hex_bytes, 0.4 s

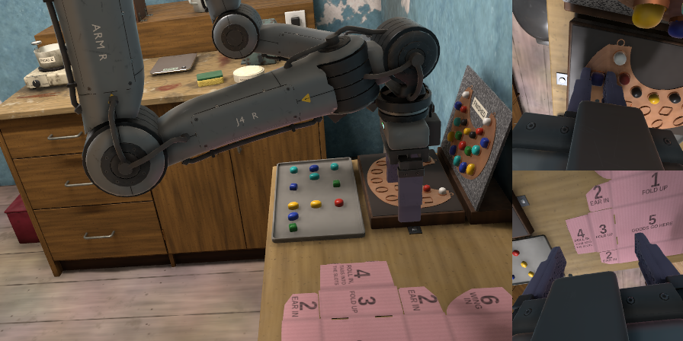R 157 408 630, 0 100 0, -7 0 -100, 94. L 273 562 1029, 0 100 0, -8 0 -100, 20. Base. Camera 609, -6 48 88, 99 13 0

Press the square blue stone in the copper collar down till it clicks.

8008008008008008000008027FD780800800800CA5800800800
